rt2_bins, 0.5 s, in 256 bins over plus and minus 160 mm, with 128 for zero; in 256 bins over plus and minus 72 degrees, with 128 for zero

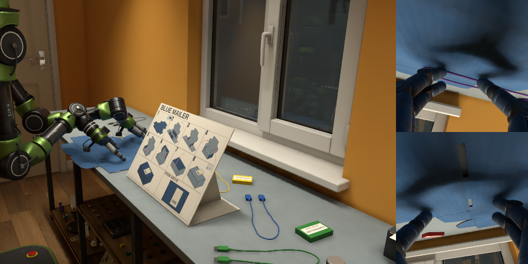R 491 -120 22, 68 0 -73, 9 99 8, 84, tips 0 -51 145, 12 50 147, -12 50 146. L 689 59 23, 71 -1 -70, -13 98 -14, 42, tips 0 30 145, 12 -29 147, -12 -29 147. Base. Camera -60 -1471 533, 56 78 -28, 82 -57 2

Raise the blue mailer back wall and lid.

0 128 128 128 128 128 128 83 128 128 128 128 128 128 128 128 128 162 129 128 128 128 128 167 128 128 128 128 128 128 128 128 128 128 128 128
